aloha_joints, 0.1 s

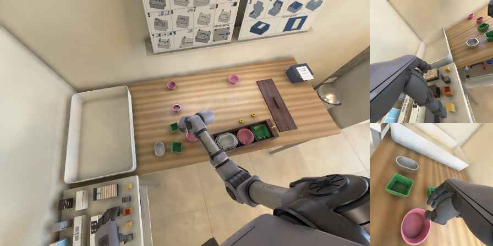R joints 5 -3 87 17 -69 -44, 462 -197 877, -9 -8 -99, 75 65 -12, 14, tips 15 32 124, 22 61 125, 5 62 125, -11 40 66, -27 38 59. L joints -52 0 139 0 -43 0, 224 271 1000, 12 0 -99, -99 0 -12, 96, tips 15 12 123, 26 -105 124, 5 -106 125, -16 -106 122, -40 -102 103. Torso joints 642. Base. Head -31 68. Camera 209 -30 1731, 33 -20 -92, -52 -85 0
[-0.901, 0.003, 2.418, 0.000, -0.748, 0.001, 1.00, 0.015, 0.012, 0.123, 0.026, -0.105, 0.124, 0.005, -0.106, 0.125, -0.016, -0.106, 0.122, -0.040, -0.102, 0.103, 0.089, -0.055, 1.513, 0.300, -1.210, -0.767, 0.15, 0.015, 0.032, 0.124, 0.022, 0.061, 0.125, 0.005, 0.062, 0.125, -0.011, 0.040, 0.066, -0.027, 0.038, 0.059, 0.642, 0.000, 0.000, 0.000, -0.548, 1.179]

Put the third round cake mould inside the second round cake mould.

[-0.901, 0.004, 2.418, 0.000, -0.748, 0.002, 1.00, 0.015, 0.012, 0.123, 0.026, -0.105, 0.124, 0.005, -0.106, 0.125, -0.016, -0.106, 0.122, -0.040, -0.102, 0.103, 0.094, -0.055, 1.473, 0.301, -1.173, -0.769, 0.15, 0.015, 0.032, 0.124, 0.021, 0.061, 0.125, 0.005, 0.062, 0.125, -0.012, 0.040, 0.066, -0.027, 0.038, 0.059, 0.642, 0.000, 0.000, 0.000, -0.545, 1.179]
